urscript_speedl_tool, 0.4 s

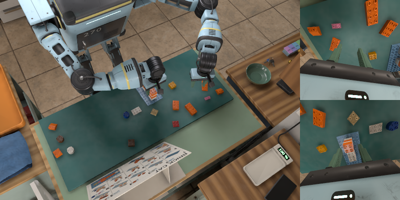R 64 1110 642, 0 100 2, -85 1 -52, 49. L 302 1125 691, 0 100 0, -100 0 -10, 49. Base. Camera 2019, 4 88 47, 100 -4 0

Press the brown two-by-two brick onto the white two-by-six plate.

speedl(in_tool([0.126, 0.166, 0.005, 0.01, 0.02, 0.35]), a=5) # right
rq_move(141) # right
speedl(in_tool([0.000, 0.000, 0.000, 0.00, 0.00, 0.00]), a=5) # left
rq_move(142) # left
set_base([0.000, 0.000, 0.000])
